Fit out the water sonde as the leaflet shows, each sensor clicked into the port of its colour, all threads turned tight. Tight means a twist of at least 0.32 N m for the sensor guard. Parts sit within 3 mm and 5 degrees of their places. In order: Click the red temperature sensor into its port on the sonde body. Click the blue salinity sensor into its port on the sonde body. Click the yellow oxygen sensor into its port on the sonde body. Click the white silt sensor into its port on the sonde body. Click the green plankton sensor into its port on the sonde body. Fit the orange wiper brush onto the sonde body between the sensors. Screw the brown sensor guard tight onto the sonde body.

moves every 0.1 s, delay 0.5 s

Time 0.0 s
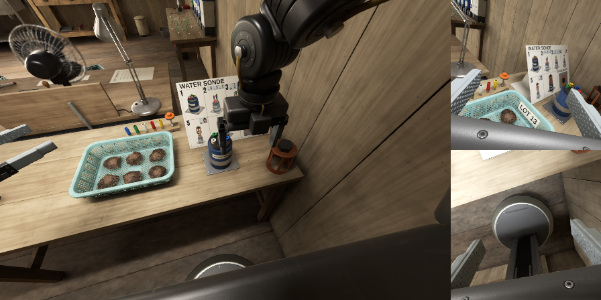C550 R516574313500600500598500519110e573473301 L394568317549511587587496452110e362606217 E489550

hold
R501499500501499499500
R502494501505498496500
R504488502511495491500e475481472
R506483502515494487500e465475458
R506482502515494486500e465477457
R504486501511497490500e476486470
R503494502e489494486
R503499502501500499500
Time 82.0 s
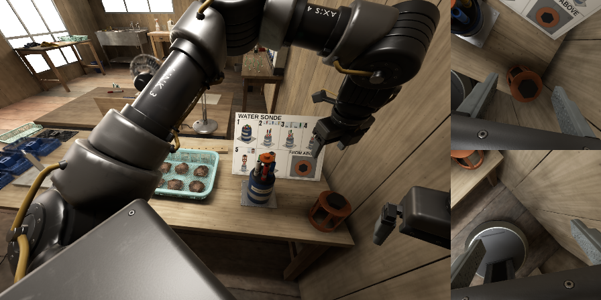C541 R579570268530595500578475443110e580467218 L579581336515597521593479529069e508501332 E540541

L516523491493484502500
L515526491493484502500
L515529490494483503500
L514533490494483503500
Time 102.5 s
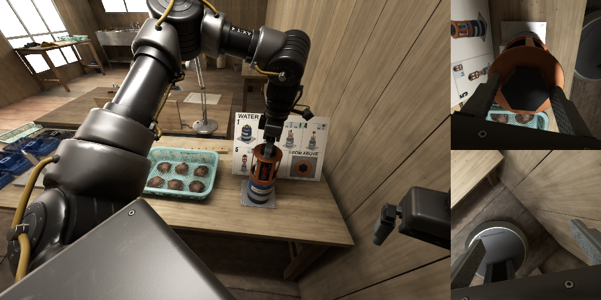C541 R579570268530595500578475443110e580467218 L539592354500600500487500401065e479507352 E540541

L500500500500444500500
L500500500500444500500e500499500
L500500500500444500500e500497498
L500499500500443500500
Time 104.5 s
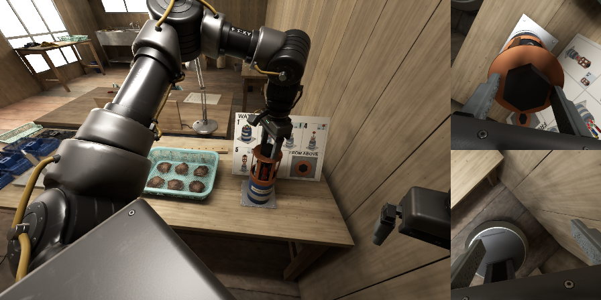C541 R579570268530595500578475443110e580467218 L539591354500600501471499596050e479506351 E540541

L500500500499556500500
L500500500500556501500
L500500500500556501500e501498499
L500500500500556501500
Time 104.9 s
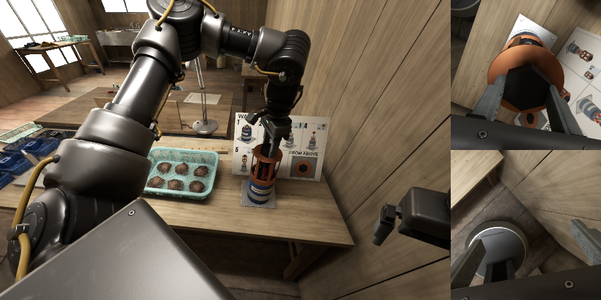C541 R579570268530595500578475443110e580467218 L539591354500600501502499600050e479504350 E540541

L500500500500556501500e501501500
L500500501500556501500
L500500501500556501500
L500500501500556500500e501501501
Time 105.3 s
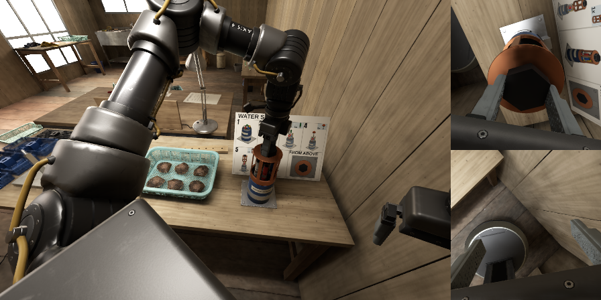C541 R579570268530595500578475443110e580467218 L539591354501600500573500568050e479502349 E540541

L501500501501556500500
L501500501501556500500e502500500
L501500501501556500500e501501500
L501500500501556500500
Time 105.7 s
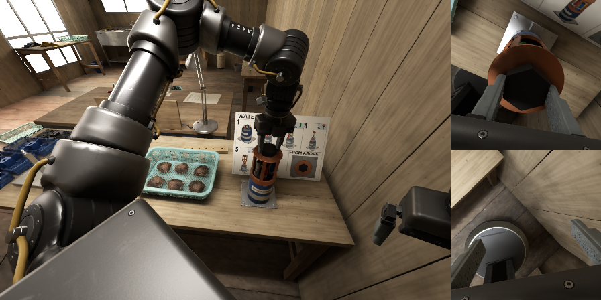C541 R579570268530595500578475443110e580467218 L539591354500600500600500494050e479501348 E540541

L501500500501556500500e501501500
L501500500501556500500
L501500500501557500500
L501500500500557500500e500501501
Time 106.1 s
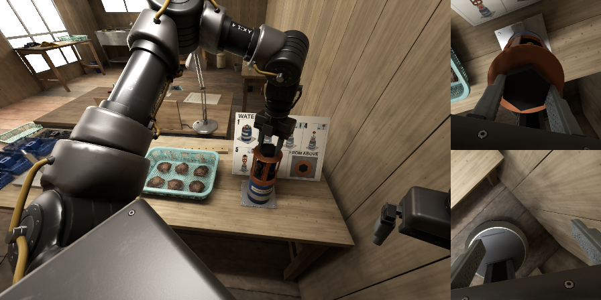C541 R579570268530595500578475443110e580467218 L539592354500600499565500424050e480502349 E540541

L501500500500556499500
L501500500500556499500e500501501
L501500499500556499500e499502501
L501500499500557499500
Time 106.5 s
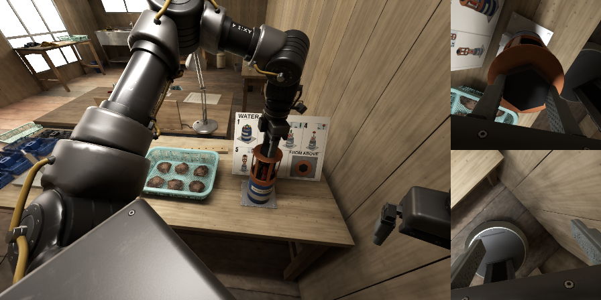C541 R579570268530595500578475443110e580467218 L539591354500600500490500400050e480501348 E540541

L501500499500556499500
L501500499500556499500
L501500499500545499500
L501500499500522499500
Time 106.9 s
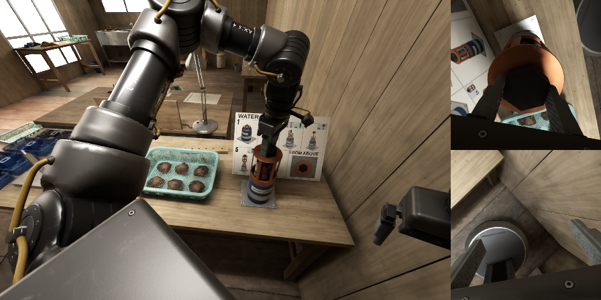C541 R579570268530595500578475443110e580467218 L539592354499600500415499447050e480502348 E540541

hold
L500500499500501499500
hold
hold
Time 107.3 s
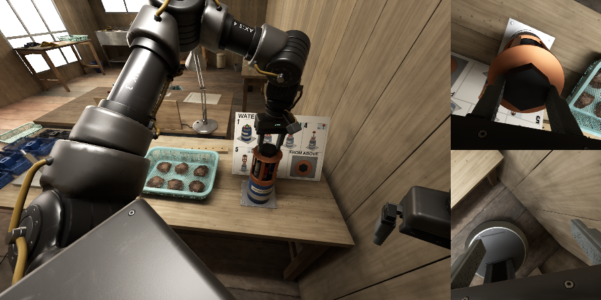C541 R579570268530595500578475443110e579467218 L539591354500600500401499513050e480500347 E540541

L500500499500500500515
L500500499500498500500
L500500499500491499500
L500500500500481499500
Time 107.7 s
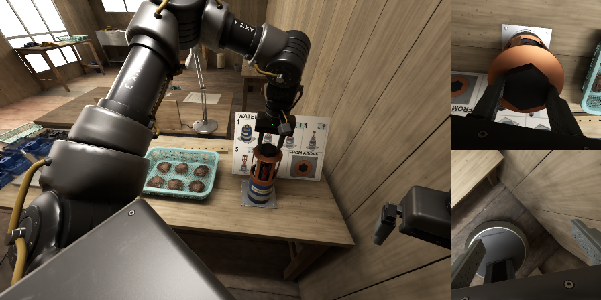C541 R579570268530595500578475443110e579467218 L539591354500600500403499525050e480499346 E540541

L500500500500467500500
L500500500499455500500
L500500500500449500500
L500500500500446500500e499506505
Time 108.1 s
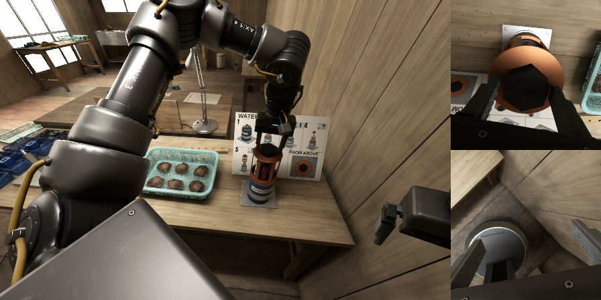C541 R579570268530595500578475443110e579467218 L539591354500600500402500520065e480500347 E540541

L500500500500446500500
L500499500500447500500
L500500500500447500500
L500500500500447500500
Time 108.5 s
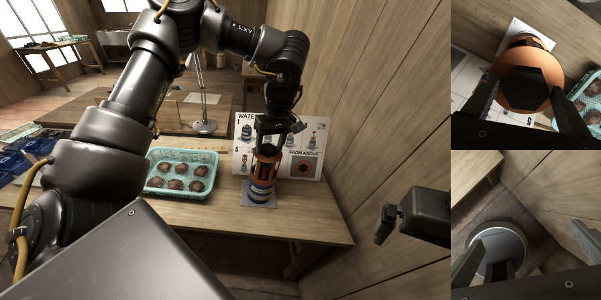C541 R579570268530595500578475443110e579467218 L539591354500600500407500463065e479503349 E540541

L500500500500447500500e500506503
L500500500500447500500e501498499
L500500499500447500500
L500500499500446500500e500501501
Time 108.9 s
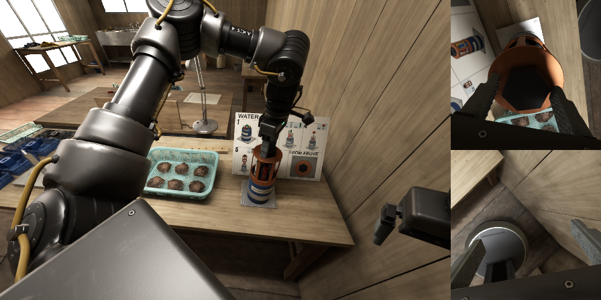C541 R579570268530595500578475443110e580467218 L539592354500600500459500409065e479506351 E540541

L500501500500447500500e500498498
L500500501500447500500
L500499500500446500500e500501501
L500500499500446500500e501497498
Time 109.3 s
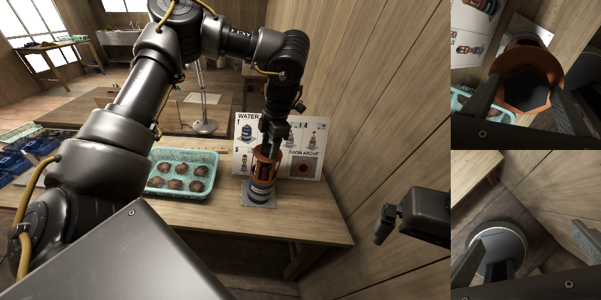C541 R579570268530595500578475443110e580467218 L539592354500600500533500406065e479507352 E540541

L500500500500447500500
L500500500500447500500e500502501
L500500500500447500500e501500500
L500500500500448500500e501497498
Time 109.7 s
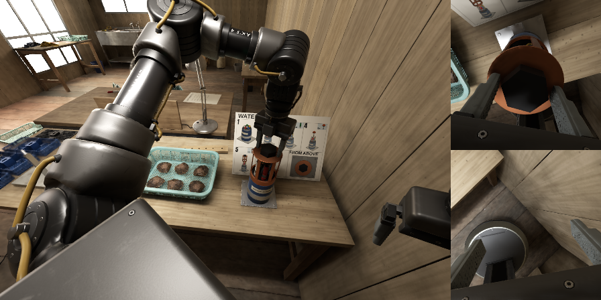C541 R579570268530595500578475443110e579467218 L539592354500600500589500455065e479507352 E540541

L500500500500457500500
L500500499500468500460
L500500500500482500460
L500500500500493500460
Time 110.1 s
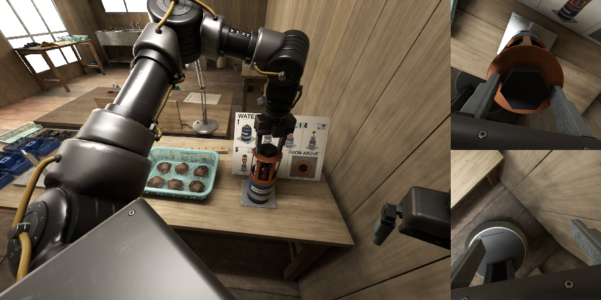C541 R579570268530595500578475443110e580467218 L539592354500600500595500530065e479507352 E540541

L500499500500498500460
L500499500500503500460
L500499500500521500490
L500499500500540500490e501492495
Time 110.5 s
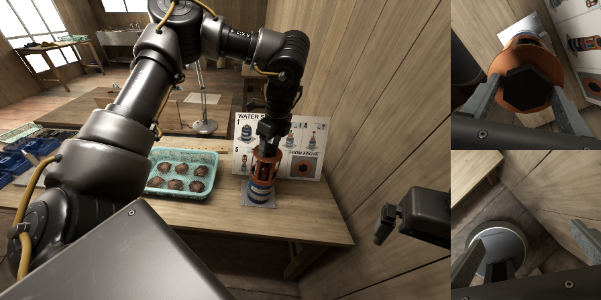C541 R579570268530595500578475443110e579467218 L539592354500600500570500571052e479507352 E540541

L500499500500550500490
L500499500500552500500
L500499500500552500500
L501499500500552500500e502491493
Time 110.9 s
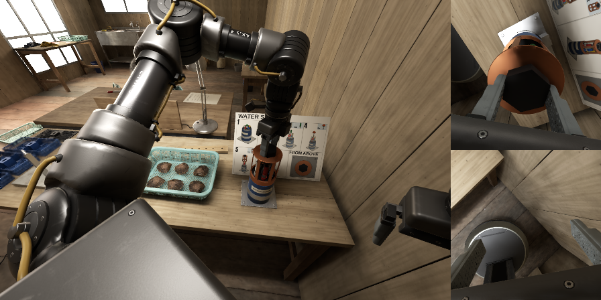C541 R579570268530595500578475443110e579467218 L539592354500600500577500563050e479507352 E540541

L501499500500552500500
L501499500500552500500e501496497
L501499500500552500500
L501499500500551500500
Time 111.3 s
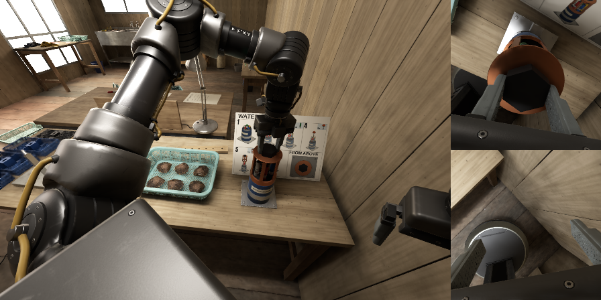C541 R579570268530595500578475443110e579467218 L539592354500600500600500495050e479504350 E540541

L501499500500552500500e500502502
L501499500500552500500
L501499500500552500500
L501499500500551500500e500502501
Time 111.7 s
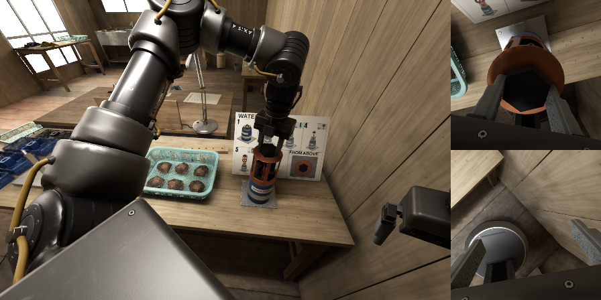C541 R579570268530595500578475443110e580467218 L539592354500600500570500429050e480502349 E540541

L501499500500545500500
L501499500500537500500
L501499500500530500500
L501499500500523500500
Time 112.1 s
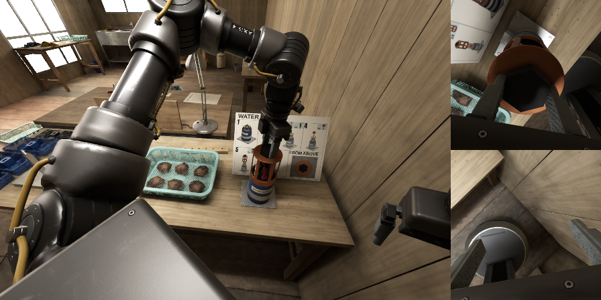C541 R579570268530595500578475443110e580467218 L539592354500600500504500400050e480502348 E540541

L501499500500514500500
hold
hold
L501499500500502500518
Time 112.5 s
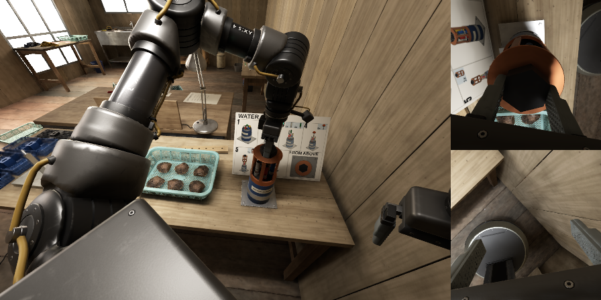C541 R579570268530595500578475443110e580467218 L539592354500600500448500415050e480502349 E540541

hold
hold
L500499500500501500500
hold
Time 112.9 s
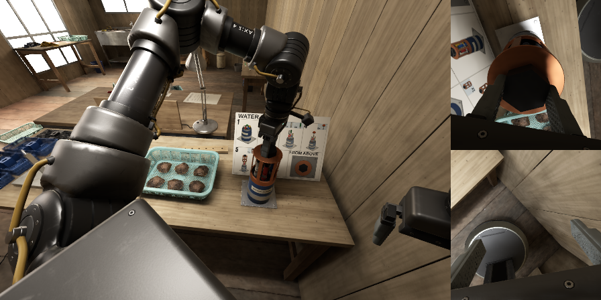C541 R579570268530595500578475443110e580467218 L539592354500600500442500419050e480501348 E540541

hold
hold
L500497499
L500492499
L500484499
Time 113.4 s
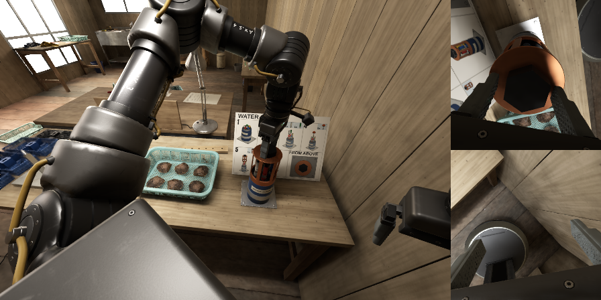C541 R579570268530595500578475443110e579467218 L539592354500600500441500419068e480501348 E540541

L499477499
L494466494
L488458489
L482463483
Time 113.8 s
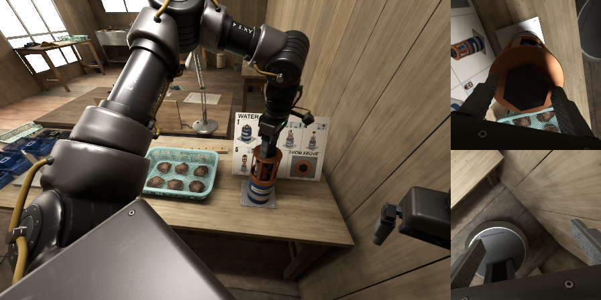C541 R579570268530595500578475443110e579467218 L539590354500600500441500420068e479500348 E540541

L480474481
L487487487
L495496496
hold
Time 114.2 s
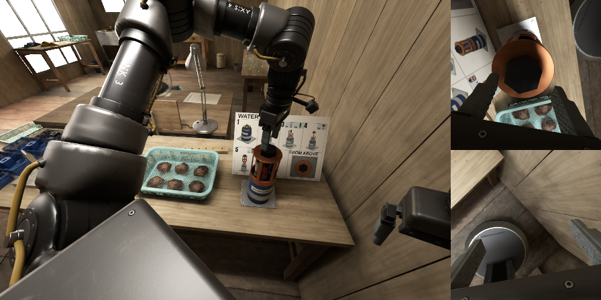C541 R579570268530595500578475443110e579467218 L537578352500600500441500420068e475493343 E540541

hold
hold
hold
hold
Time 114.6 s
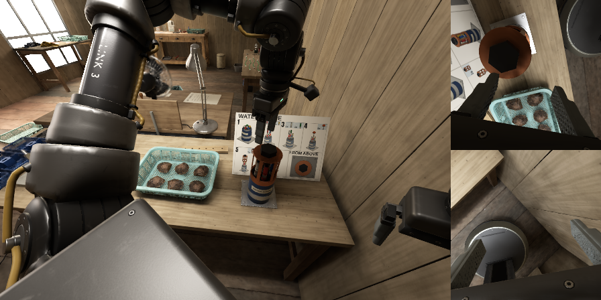C541 R579570268530595500578475443110e580467218 L532570347500600500441500420068e469489341 E540541

hold
hold
hold
hold
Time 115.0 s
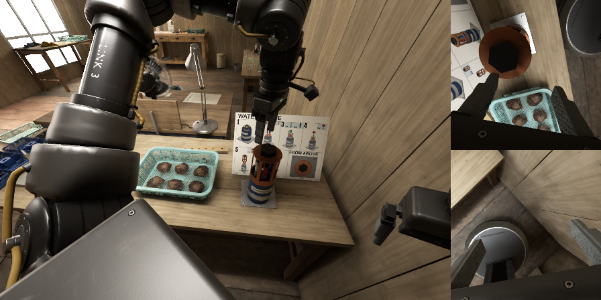C541 R579570268530595500578475443110e580467218 L531571347500600500441500420068e469489341 E540541

hold
hold
hold
hold
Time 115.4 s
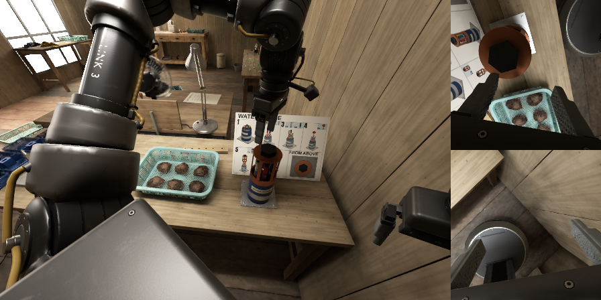C541 R579570268530595500578475443110e579467218 L531571347500600500441500420068e469489341 E540541

hold
hold
hold
hold
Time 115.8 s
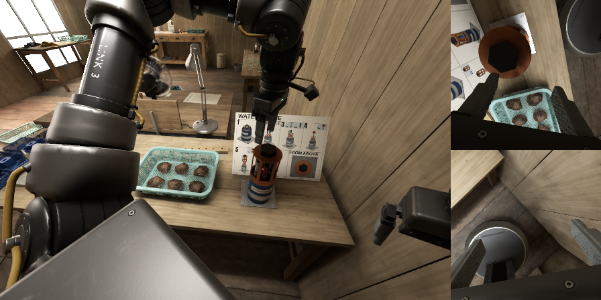C541 R579570268530595500578475443110e580467218 L531571347500600500441500420068e469489341 E540541

hold
hold
hold
hold
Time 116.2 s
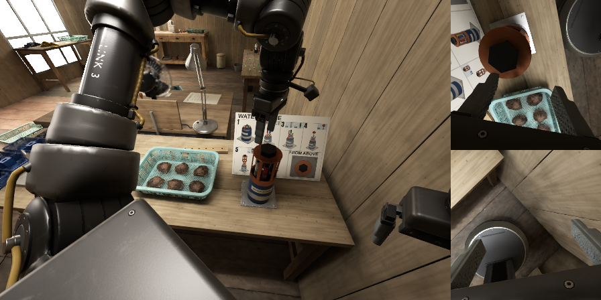C541 R579570268530595500578475443110e579467218 L531571347500600500441500420068e469489341 E540541

done
